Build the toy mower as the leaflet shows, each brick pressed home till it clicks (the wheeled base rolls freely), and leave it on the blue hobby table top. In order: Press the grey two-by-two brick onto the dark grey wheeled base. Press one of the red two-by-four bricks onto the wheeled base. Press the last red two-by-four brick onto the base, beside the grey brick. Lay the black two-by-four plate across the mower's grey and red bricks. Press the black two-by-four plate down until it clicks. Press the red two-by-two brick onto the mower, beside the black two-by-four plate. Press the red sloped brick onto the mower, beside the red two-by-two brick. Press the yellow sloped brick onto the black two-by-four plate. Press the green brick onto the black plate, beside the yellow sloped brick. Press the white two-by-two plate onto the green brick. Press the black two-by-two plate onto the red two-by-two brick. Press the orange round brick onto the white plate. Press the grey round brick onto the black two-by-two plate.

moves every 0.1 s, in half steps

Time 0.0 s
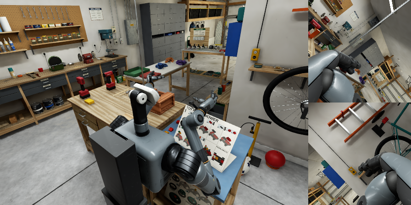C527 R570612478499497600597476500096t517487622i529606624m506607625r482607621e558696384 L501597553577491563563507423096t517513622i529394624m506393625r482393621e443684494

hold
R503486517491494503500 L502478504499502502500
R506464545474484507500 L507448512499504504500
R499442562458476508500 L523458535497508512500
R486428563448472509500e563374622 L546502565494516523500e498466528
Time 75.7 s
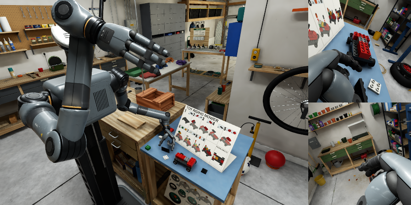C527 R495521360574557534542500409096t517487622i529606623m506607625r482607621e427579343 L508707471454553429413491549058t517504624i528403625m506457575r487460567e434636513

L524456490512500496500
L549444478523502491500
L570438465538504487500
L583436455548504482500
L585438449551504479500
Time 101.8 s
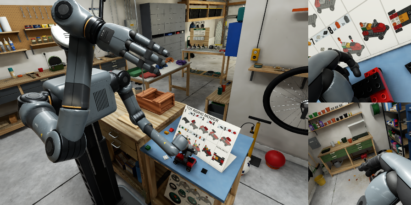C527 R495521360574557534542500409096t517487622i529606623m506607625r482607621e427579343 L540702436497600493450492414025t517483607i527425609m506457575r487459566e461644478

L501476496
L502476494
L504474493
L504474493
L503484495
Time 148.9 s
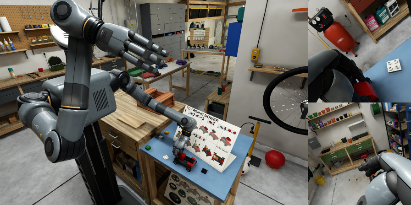C527 R495521360574557534542500409096t517487622i529606623m506607625r482607621e427579343 L527700447500600499568501573025t517475623i525433625m506434624r486457556e476630510

hold
hold
hold
hold
Lt503466487i499518494m500518492
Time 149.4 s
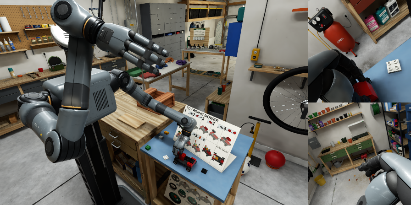C527 R495520360574557534542500409096t517487622i529606623m506607625r482607621e427579343 L527700447500600499568501573025t517475623i525433625m506434624r486457556e476630510

Lt501485496i499508498m500508497
Lt500501500i500499500m500500501
Lt500501500i500499500m500499500
Lt500501500i500498500m500499500
Lt500501500i500498500m500498499
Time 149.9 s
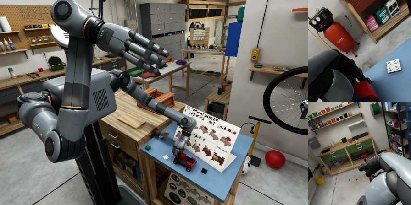C527 R495521360574557534542500409096t517487622i529606623m506607625r482607621e427579343 L527700447499600499568501573030t517477624i526431625m506432625r486457556e476630510

Lt500504500i500496500m500496500
Lt500509500i501491500m500490500r500501504
Lt500507500i501493500m500491500r500503506
Lm500495500r500503506
Lt500501500r500501506
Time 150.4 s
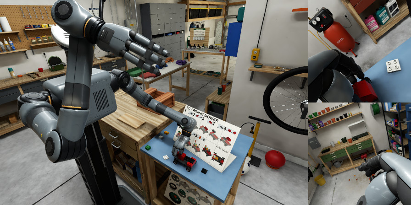C527 R495521360574557534542500409096t517487622i529606623m506607625r482607621e427579343 L527701447499600499568501573047t517485624i526422625m506422625r487460562e476630510

hold
L498498499t500499500r500500503
L488476504500496500500t500499500
L474450514500492500500
L449446533500478500500e431492562
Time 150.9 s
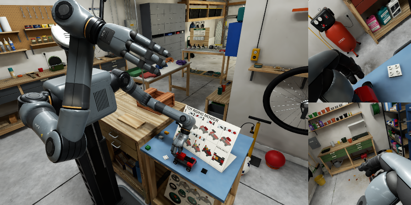C527 R496521360574557534542500409096t517487622i529606623m506607625r482607621e427579343 L524695448499600499566501575046t517484624i526422625m506422625r487460566e473629514

L425456553500462500500e392490574
L420472572500450500500
L431486581500444500500
L453498587500444500500
L474504589502444501500
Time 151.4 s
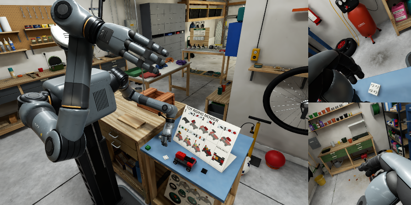C527 R495520361574557534542500409096t517487622i529606623m506607625r482607621e427579343 L507689467500600498528501596046t517484624i526422625m506422625r487460566e441623531

L490508590502444501500
L498508588502444501500
L506510588502444501500
L512512590503444499500e442498485
L518516592501444498500
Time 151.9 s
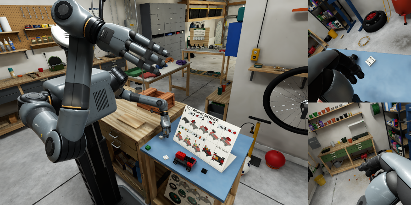C527 R495521360574557534542500409096t517487622i529606623m506607625r482607621e427579343 L508691491500600499476501597046t517484624i526422625m506422625r487460566e421619531

L522518592501446498500
L526524597502446501500
L529530599502448501500
L527538586501456498500
L522544563501470498500
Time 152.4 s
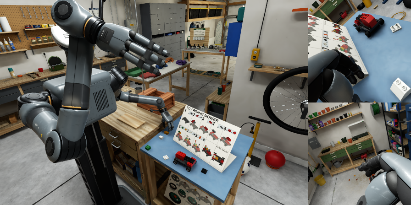C527 R495521360574557534542500409096t517487622i529606623m506607625r482607621e427579343 L514698516500600499434500575046t517484624i526422625m506422625r487460566e417622527

L513532535502484501500
L505512511
hold
L498498499501500498500
hold
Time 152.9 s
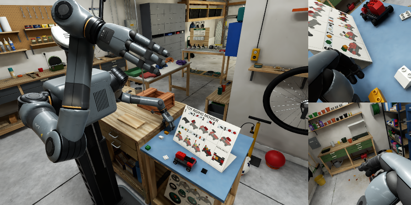C527 R495521360574557534542500409096t517487622i529606623m506607625r482607621e427579343 L516702521500600500429500570046t517484624i526422625m506422625r487460566e419623526

L500502500
L494516498
L484532499
L482540498
L489542498
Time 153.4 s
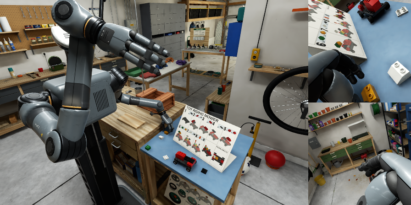C527 R495521360574557534542500409096t517487622i529606623m506607625r482607621e427579343 L514708520500600500429500570046t517484624i526422625m506422625r487460566e418625524

L496532499
L497520501
L500508500
hold
hold
Lt500498500i500502500m500502500
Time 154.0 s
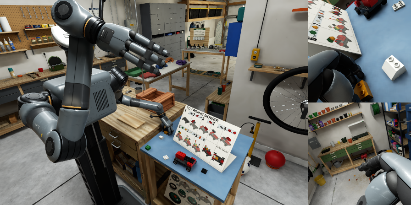C527 R495521360574557534542500409096t517487622i529606623m506607625r482607621e427579343 L513713520500600500429500570046t517484624i526422625m506422625r487460566e420626523

Lt500495500i500505500m500506500
hold
Lt500496500i499505500m500506500
Lt500496500i499505500m500506500
Lt500496500i499506500m500506500
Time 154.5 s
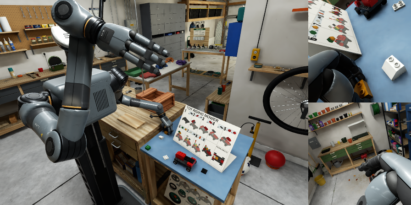C527 R495521360574557534542500409096t517487622i529606623m506607625r482607621e427579343 L513713520500600500429500570031t517478624i526430625m506431625r487460566e420626523

Lt500496500i499506500m500506500
Lt500501500i499506500m500501500
Lt500497499i500502499m500502499
Lt500489498i500504499m500505498r500500499
Lt501481496i500506498m500508497r500500497
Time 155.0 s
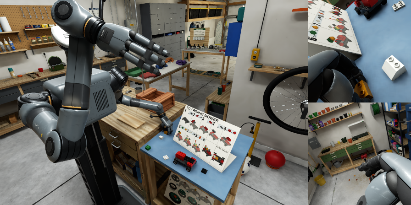C527 R495521360574557534542500409096t517487622i529606623m506607625r482607621e427579343 L513713520500600500429500570028t517477623i525433625m506433625r487460566e420626523

Lt502480495i499508497m500509496
Li499510497m500510496r500500497
Lr500500497
Lr500500497
Lr500500497
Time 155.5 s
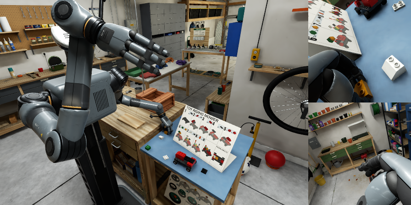C527 R495521360574557534542500409096t517487622i529606623m506607625r482607621e427579343 L513713520500600500429500570026t517476623i525433624m506434624r487460561e420626523

hold
L500498500r500499497
L502468497
L510430492
L516400487500496500500r500499499e479478513
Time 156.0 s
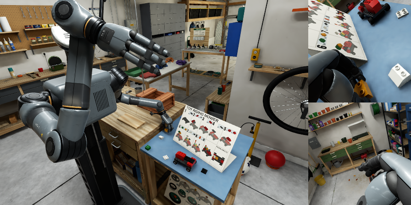C527 R495521360574557534542500409096t517487622i529606623m506607625r482607621e427579343 L515703519500600500428500570026t517476623i525433624m506434624r487459557e418624525

L522386481500492500500e482480512
L528380476500488500500e489482512
L533380472500486500500e498486513
L538384468500482500500
L542388466500478500500
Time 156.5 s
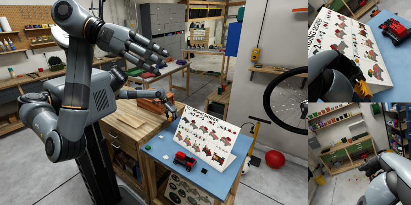C527 R495521360574557534542500409096t517487622i529606623m506607625r482607621e427579343 L523671512500600501420500560026t517476623i525433624m506434624r487458557e416620528

L546390461500474500500
L549392456500470500500
L557402447500466500500
L566414438500464500500
L572436426500460500500
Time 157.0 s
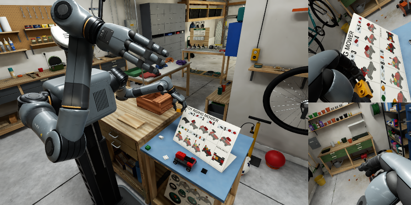C527 R495521360574557534542500409096t517487622i529606623m506607625r482607621e427579343 L538645498500600501406499533026t517476623i525433624m506434624r487458557e430623530

L575460413500456500500
L570494403500454500500
L558524397500452500500
L537550395501450498500
L518568399501448498500
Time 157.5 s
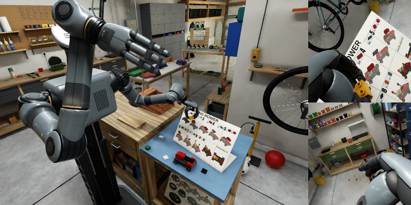C527 R495521360574557534542500409096t517487622i529606623m506607625r482607621e427579343 L552650472499600500401499490026t517476623i525433624m506434624r487458557e457632518

L498580402501448498500
L485584408501448498500
L476588414501448498500
L468590418498448499500
L465592423498450499500
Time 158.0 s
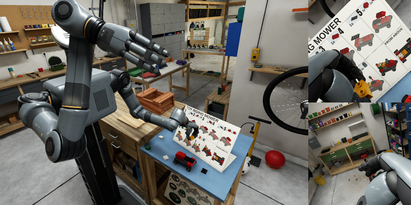C527 R495521360574557534542500409096t517487622i529606623m506607625r482607621e427579343 L547673448499600499417498444026t517476623i525433624m506434624r487458557e460642495

L462594428500454500500
L465590440500464500500e494510438
L473580458500476500500e507500471
L485550480500486500500e510498492
L496520495e506498499
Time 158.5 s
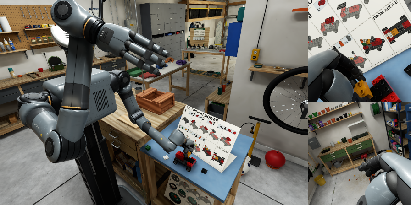C527 R495521360574557534542500409096t517487622i529606623m506607625r482607621e427579343 L541692436499600500433499425026t517476623i525433624m506434624r487458557e459645482

hold
L499498502
Lt503479494i499511497m500511496r500499500
L500504500498500499500t504467488i499517495m500516493
L501510498498500496500t505460483i498520493m500520491
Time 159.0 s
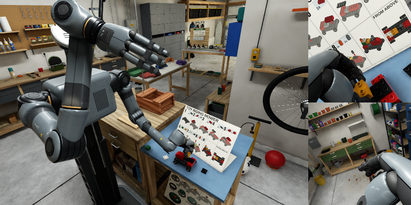C527 R495521360574557534542500409096t517487622i529606623m506607625r482607621e427579343 L541692436499600499433498425025t517475623i525433624m506434624r486457557e459645482

L501518498i498521493
L499524502
L499518502
hold
hold
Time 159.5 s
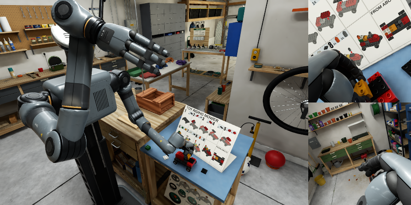C527 R495521360574557534542500409096t517487622i529606623m506607625r482607621e427579343 L541696437500600498433499425025t517475623i525433625m506434624r486457557e459645482

L497498501499500497500
L496500499
L496500499499502497500
hold
L502502501
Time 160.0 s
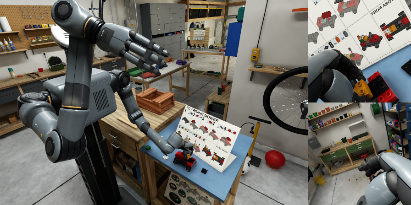C527 R495521360574557534542500409096t517487622i529606623m506607625r482607621e427579343 L540696436502600498433500426025t517475623i525433625m506434624r486457557e458645483

L502508501
L500510500
L500510500
L500510500
L500514500
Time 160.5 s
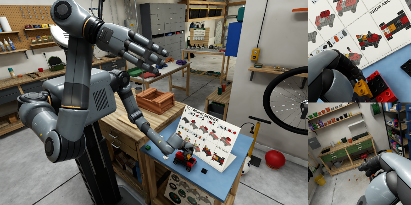C527 R495520360575557534542500409096t517487622i529606623m506607625r482607621e427579343 L540698436503600498433500426025t517475623i525433625m506434624r486457557e458645483

L500518500
L499522502
hold
hold
L497508501
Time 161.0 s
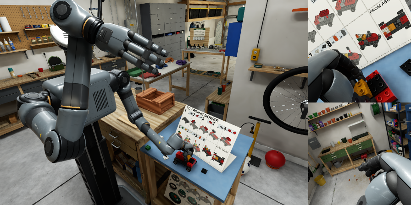C527 R494520360575557534542500409096t517487622i529606623m506607625r482607621e427579343 L540698436503600498433500426025t517475623i525433625m506434624r486457557e458645482

L499500502
L500500500
hold
hold
hold
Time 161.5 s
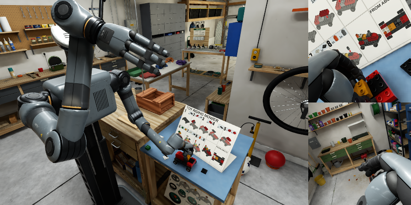C527 R495521360574557534542500409096t517487622i529606623m506607625r482607621e427579343 L540698436502600498433500426025t517475623i525433625m506434625r486457557e458645483

hold
Lt502479494i499511497m500511496
Lt500499500i500500501m500501500
Lt500501500i500499500m500499500
Lt500501500i500499500m500499500
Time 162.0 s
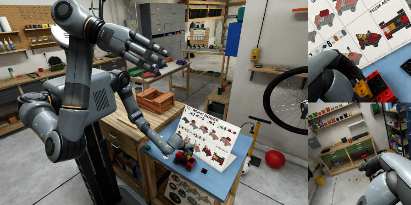C527 R495521360574557534542500409096t517487622i529606623m506607625r482607621e427579343 L540698436502600498433500426029t517477623i525431625m506432625r486457557e458645483

Lt500501499i500498499m500498499
Lt500502500i500498500m500498500
Lt500507500i501492500m500492500r500501504
Lt500512500i501488500m500487500r500501505
Lt500510500r500501505
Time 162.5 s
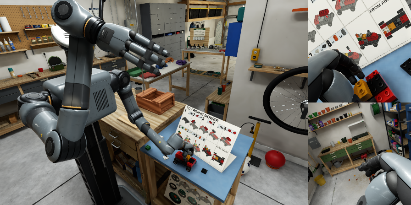C527 R495521360574557534542500409096t517487622i529606623m506607625r482607621e427579343 L540698436502600498433500426049t517486623i526421625m506421625r487458561e458645483

Lr500501505
Lr500501504
Lr500501504
L491482506
L476454515t500499500
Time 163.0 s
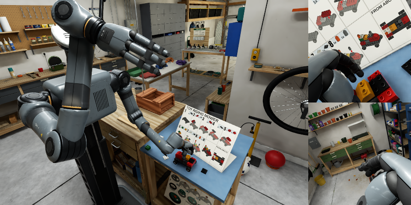C527 R495521360574557534542500409096t517487622i529606623m506607625r482607621e427579343 L539696437502600498433500426056t517490623i527418625m506417625r487460567e457645483

L449450533e459502542
L418474553e434498562
L398498569502500501500e414490574
L393510570e406480574
L393514570501500503500e405470573
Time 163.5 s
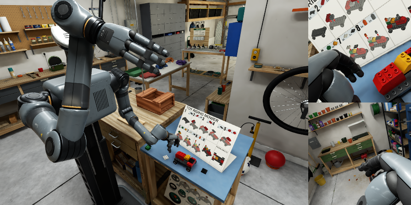C527 R495520360574557534542500409096t517487622i529606623m506607625r482607621e427579343 L516692453502600498433500426055t517489623i527418625m506417625r487460567e439643499

L394516568e407458570
L394516568503500502500e410448569
L394516568e415438566
L395516569e419430563
L395518569501500503500e425420561
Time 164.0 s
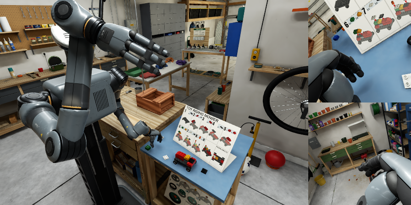C527 R495521360574557534542500409096t517487622i529606623m506607625r482607621e427579343 L487696471501600500433500426055t517489623i527418625m506417625r487460567e415628518

L404524563e440424549
L420532550e458440534
L448530535
L477516516
hold
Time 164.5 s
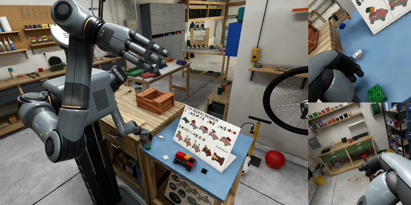C527 R495521360574557534542500409096t517487622i529606623m506607625r482607621e427579343 L473702481500600500433500426055t517489623i527418625m506417625r487460567e405615526

hold
hold
L508524491t500494500i500505500m500505500
L515548486
L512552489i500505500m500505500
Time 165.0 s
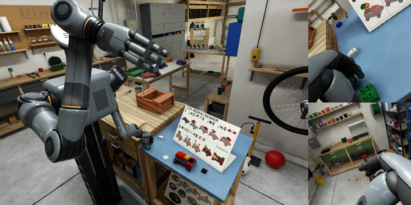C527 R495521360574557534542500409096t517487622i529606623m506607625r482607621e427579343 L475708479500600500433500426046t517484623i526422625m506422625r487460567e407619523

L506540494t500496500i499505500m500505500
L501522498i499506500m500505500
Lt500497500i499506500m500505500
Lt500497500i499506500m500505500
L500500500t500497500i499506500m500505500
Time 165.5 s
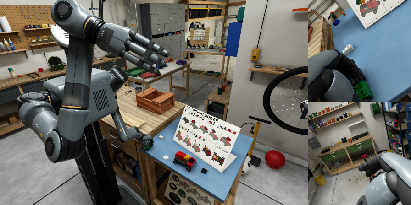C527 R495521360574557534542500409096t517487622i529606623m506607625r482607621e427579343 L475712479500600500433500426033t517480623i526431625m506429625r487460567e408621521

Lt500496500i499506500m500505500
Lt500496500i499506500m500505500
Lt500501500i500501499m500505500
Lt500499500i500503499m500501500
Lt501491499i500506499m500502499r500500499
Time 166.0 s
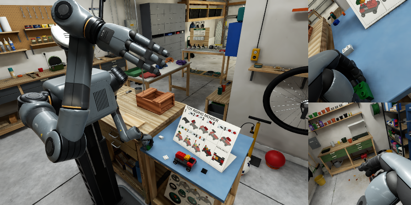C527 R495521360574557534542500409096t517487622i529606623m506607625r482607621e427579343 L475713479500600500433500426029t517480624i525435625m506434625r487460567e408621521

Lt501483497i499509498m500505498r500500497
Lt502479495i499510497m500507497
Lt502481495r500500497
L501496498t502480495i499512497m500509497r500500497
L510468492r500500497e504498505
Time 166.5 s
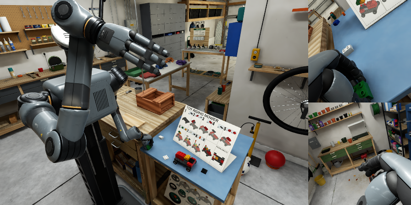C527 R495521360574557534542500409096t517487622i529606623m506607625r482607621e427579343 L475712478500600500433500426026t516477623i525435625m506434625r487460562e408621521

L527440482r500500497
L556436463
L582448447500498500500r500499497
L596462437e562568448
L600470435502498501500e576568441
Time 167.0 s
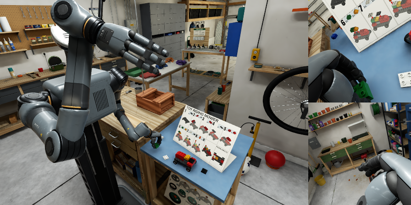C527 R495521360574557534542500409096t517487622i529606623m506607625r482607621e427579343 L494698466500600500433500425026t516478623i525435625m506434625r487459558e416630515

L601474436502496501500r500499498e582564435
L601474436e586554430
L600472435501498498500e589544429
L600472435501498498500e590534428
L599474436500496500500e592524427
